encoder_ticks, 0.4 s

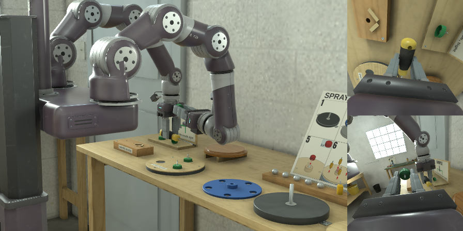R joints 4 56 39 78 -93 -100 -170, 416 6 201, 0 98 17, 100 1 -5, 28. L joints 1 41 39 66 -1 34 -89, 511 198 73, 0 1 -100, 100 1 0, 32. Torso joints 825. Base. Camera -526 -1237 447, 58 80 -17, 81 -59 1
2094,2685,2492,2935,990,905,113,28,2056,2513,2492,2797,2031,2436,1034,32,825,0,0,2048

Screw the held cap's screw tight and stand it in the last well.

2093,2684,2492,2935,991,905,113,20,2035,2253,2511,2990,1984,2493,1091,0,825,0,0,2048
